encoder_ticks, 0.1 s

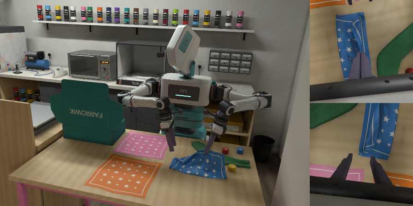R joints 85 20 -78 90 -89 86 -21, 471 11 80, -1 27 -96, 100 1 0, 55. L joints 102 50 -97 95 -71 80 -46, 491 196 102, 1 -28 -96, -100 -1 -1, 2. Torso joints 318. Base. Camera 1704 224 747, -92 -24 -32, -27 96 4
3011,2272,1161,3067,1032,3023,1805,55,3203,2613,943,3127,1237,2953,1527,2,318,0,0,2048

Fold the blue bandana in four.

3011,2272,1161,3067,1032,3023,1805,55,3206,2610,945,3119,1240,2958,1524,0,318,0,0,2048
